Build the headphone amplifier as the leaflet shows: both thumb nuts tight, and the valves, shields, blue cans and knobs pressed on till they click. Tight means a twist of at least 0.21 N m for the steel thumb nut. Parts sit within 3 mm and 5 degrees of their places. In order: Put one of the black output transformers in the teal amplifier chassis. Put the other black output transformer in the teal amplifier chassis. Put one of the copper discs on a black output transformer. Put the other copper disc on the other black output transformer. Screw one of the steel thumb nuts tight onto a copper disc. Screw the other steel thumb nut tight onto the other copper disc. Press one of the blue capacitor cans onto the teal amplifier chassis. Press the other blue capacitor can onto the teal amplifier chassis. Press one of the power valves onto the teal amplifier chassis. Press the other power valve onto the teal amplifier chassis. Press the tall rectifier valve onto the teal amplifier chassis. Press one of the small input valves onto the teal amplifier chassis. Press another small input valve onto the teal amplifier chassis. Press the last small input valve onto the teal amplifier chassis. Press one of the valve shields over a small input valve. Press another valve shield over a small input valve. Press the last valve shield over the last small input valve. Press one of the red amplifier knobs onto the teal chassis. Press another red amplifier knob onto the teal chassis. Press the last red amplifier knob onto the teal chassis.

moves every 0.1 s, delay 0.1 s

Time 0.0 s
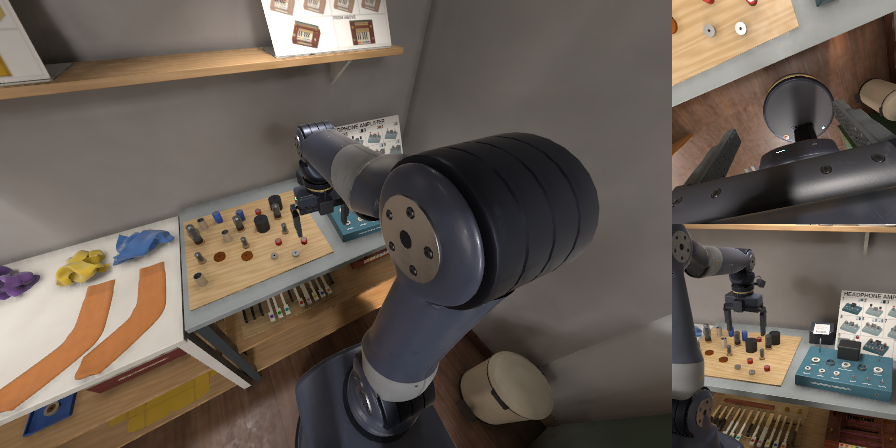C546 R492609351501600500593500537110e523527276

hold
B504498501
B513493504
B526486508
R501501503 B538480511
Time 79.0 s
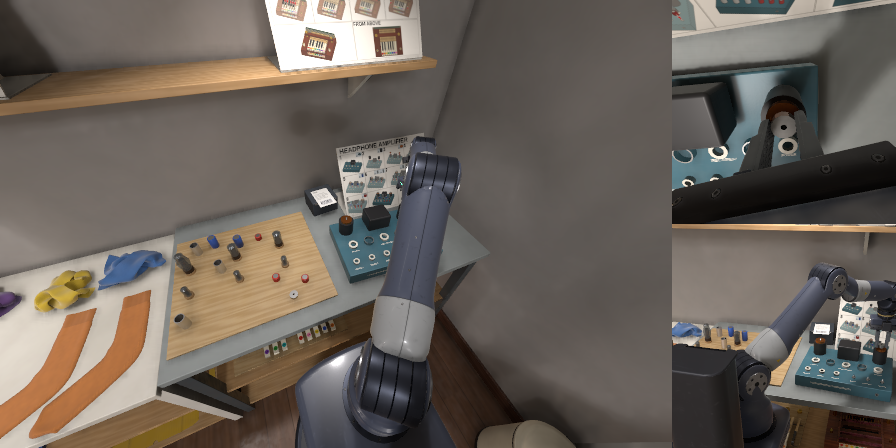C546 R570648419500600499595500530027e546565342

R499500500501555500500
R499499500501554500500
R499499500501554500500
R500499500501554500500
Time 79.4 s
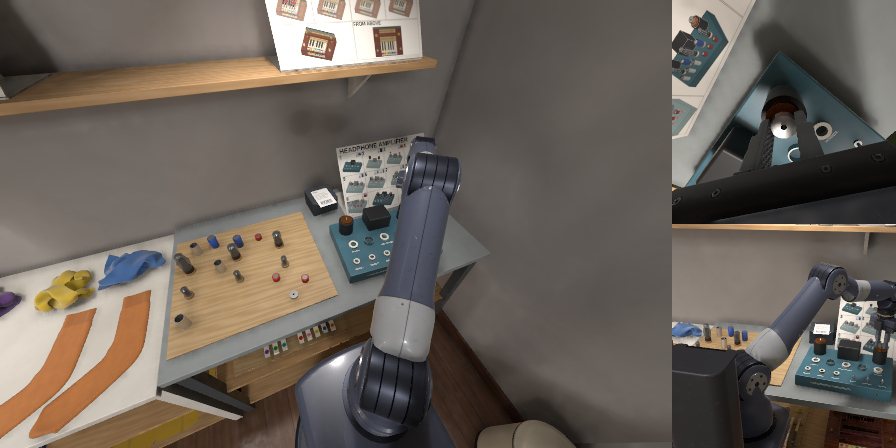C546 R570648419500600499587499451027e546565342

R500499500501554500500
R500499500500554500500
R500500500501554500500
R500499500501554500500
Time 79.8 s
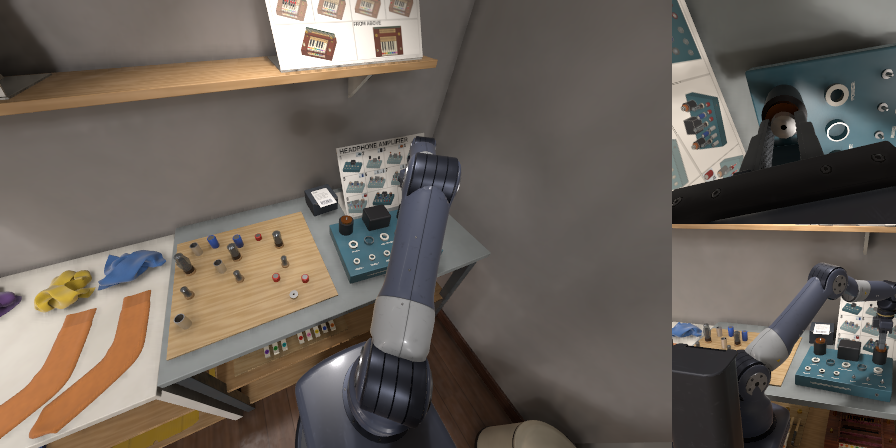C546 R570648419500600499533499405027e546565342

R500499500501555500500
R500499500501555500500
R500499500501554500500
R500499500501554500500
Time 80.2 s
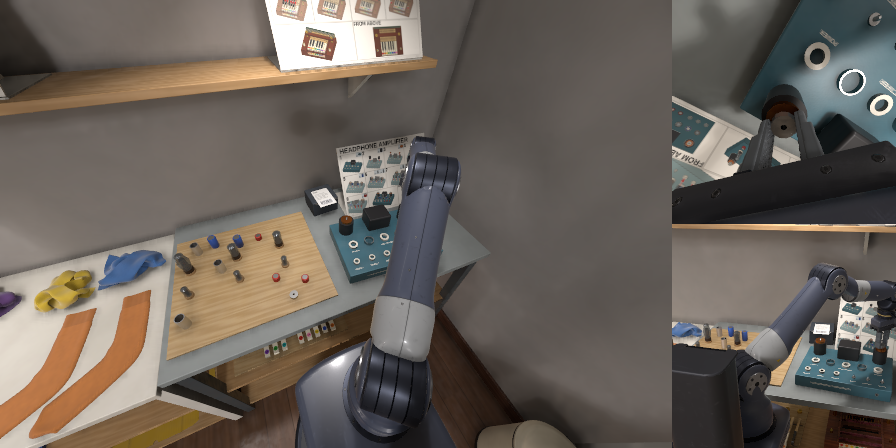C546 R570648419501600499444500417027e546566342

R500499499501554500500
R500499499501555500500
R500499499500551500500
R500499499500531500500
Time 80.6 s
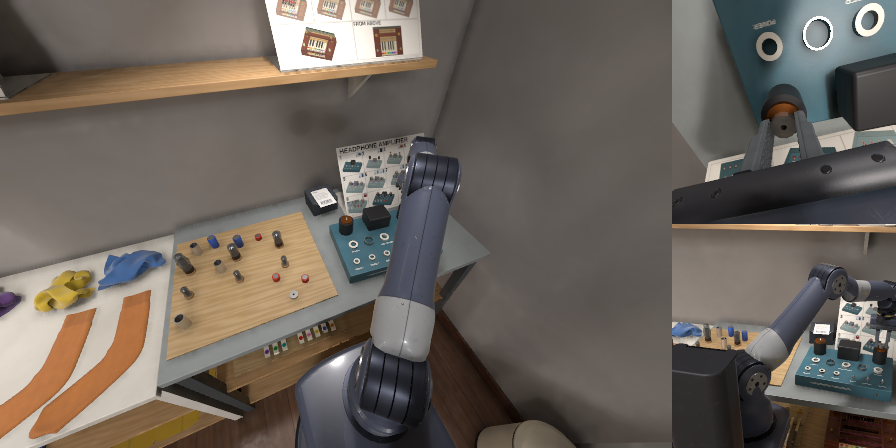C546 R570648419500600500401500484027e546566342

R499499499500510500500
hold
hold
R499499499500500500510
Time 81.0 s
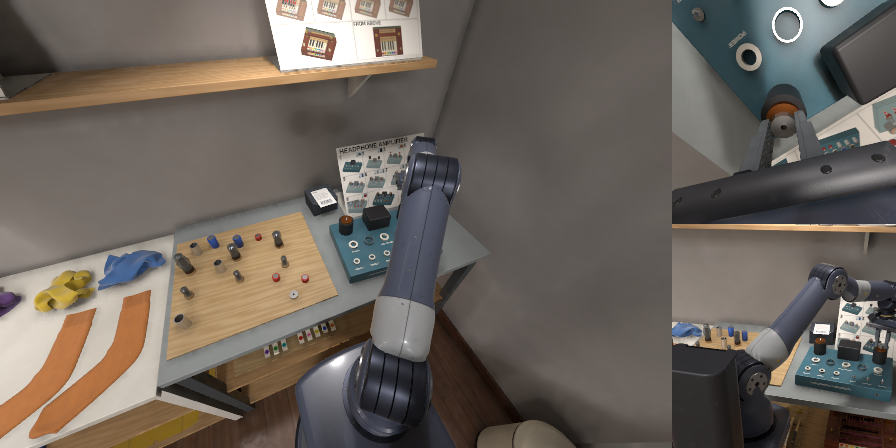C546 R570648419500600499400500502027e546566342

R500499499500500500508
hold
R500500499
R500500499501496500500
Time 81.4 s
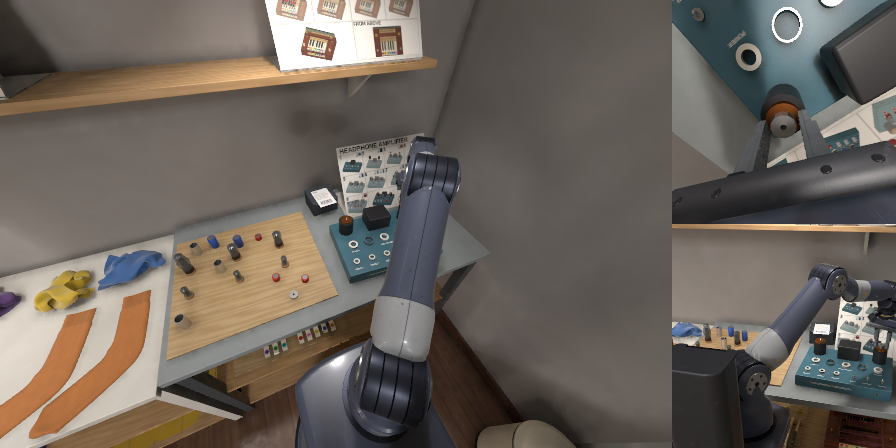C546 R570648419500600499400500502035e546566342

R500499499500477500500
R500498499500457500500
R500499499500448500500
R500499499500446500500
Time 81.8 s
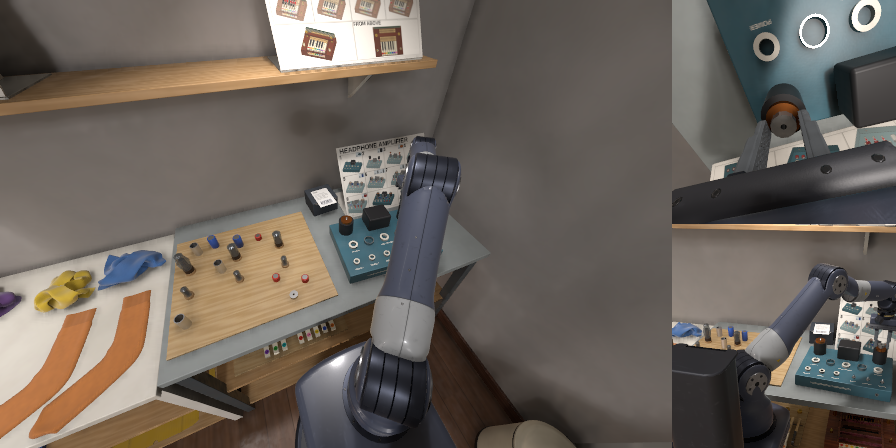C546 R570648419500600500409500459035e546566342

R500500499500446500500
R500500499500446500500
R500499499500446500500
R499499499500445500500
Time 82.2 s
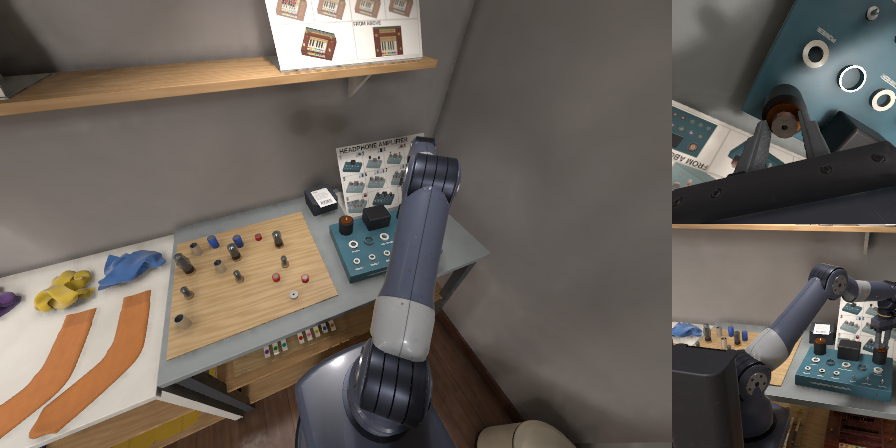C546 R570648419500600499477499403035e546566342

R499499499500445500500
R500499499500446500500
R500499499500447500500
R500499499500446500500
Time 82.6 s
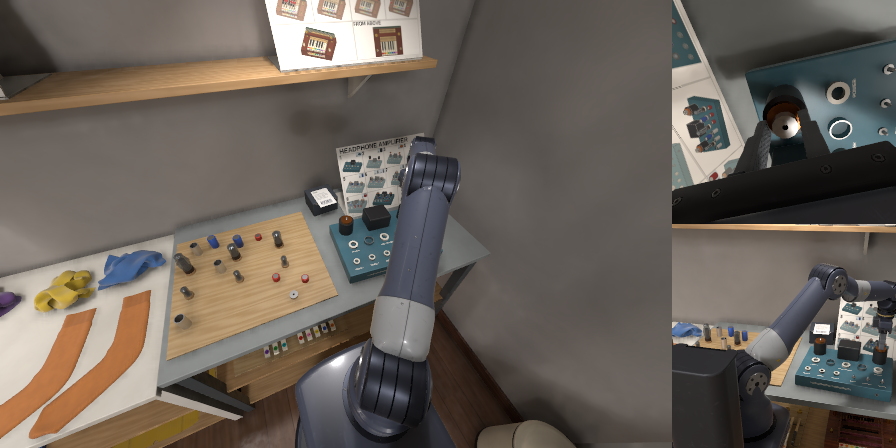C546 R570648420500600499556499417035e546566342

R500499499500445500500
R500499499500446500500
R500499498500447500500
R500499498500446500500
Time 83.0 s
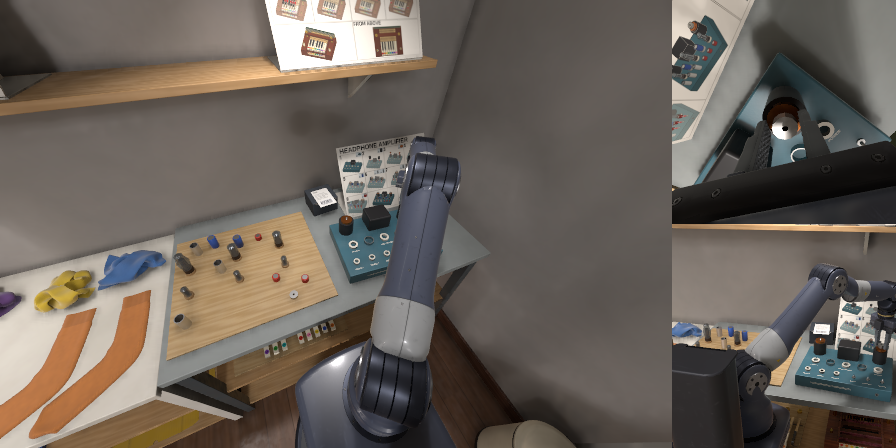C546 R570648419500600499599500484035e546566342

R500499499500445500500
R500499499500446500500
R500499499500446500500
R500499499500446500500
